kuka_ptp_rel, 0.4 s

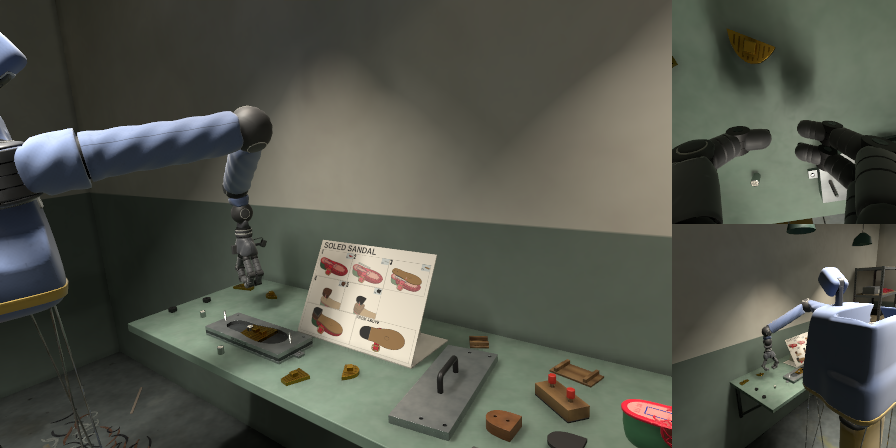R joints 98 15 -118 94 -65 8 -95, 753 4 90, -4 -2 -100, -11 -99 3, 28, tips 0 -26 158, 15 24 160, -15 25 160. Torso joints 795. Base. Camera -33 -1477 620, 62 76 -20, 76 -64 -8

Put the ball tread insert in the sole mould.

PTP_REL {A1 0.98, A2 -9.87, A3 -3.13, A4 -9.72, A5 3.35, A6 5.17, A7 -28.67}
GRIP(28.6)
SET_torso({t1 -2.0})
